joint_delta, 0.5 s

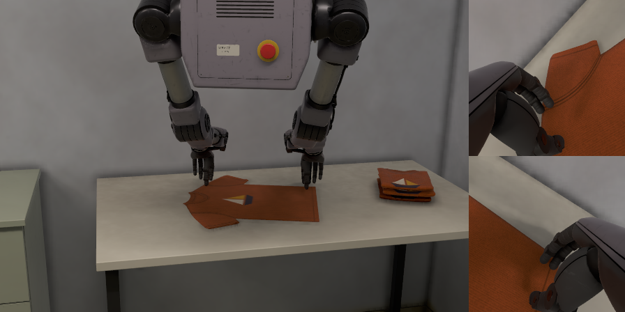R joints 26 -11 46 -17 -36 11, 613 -157 43, 0 0 -100, 100 2 0, 40, tips 15 20 125, 23 74 125, 5 75 125, -13 75 122, -34 75 109. L joints 23 -8 51 -14 -38 11, 604 192 43, 0 0 -100, -100 -2 0, 40, tips 15 -20 125, 23 -74 125, 5 -75 125, -13 -75 122, -34 -75 109. Torso joints 618. Base. Camera -1413 -126 730, 95 11 -28, 11 -99 1

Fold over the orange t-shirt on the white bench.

R525506413485560525499t500501500i500500500m500500500r500500500l500500500 L516506430489553521499t500499500i500500500m500500500r500500500l500500500 B500500500
